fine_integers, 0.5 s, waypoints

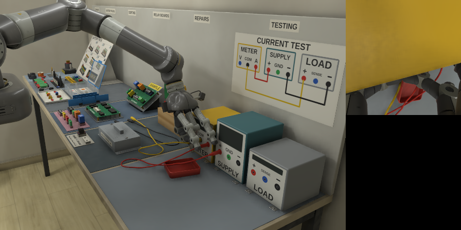R 608 -207 64, 5 -42 -91, -13 -90 41, 0, tips 0 -14 160, 30 94 176, 0 7 161, -30 94 176. Base. Camera 26 -950 509, 53 77 -35, 83 -56 0
60805,-20673,6411,27097,-1645,1134,0,0,-1385,15976,3034,9417,17634,0,663,16146,-3034,9429,17601,0,0,0

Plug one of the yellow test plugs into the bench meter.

60743,-20611,6495,27103,-1629,1213,1297,0,-1931,15791,3034,12217,15880,0,1781,16006,-3034,12202,15897,-24,0,-2
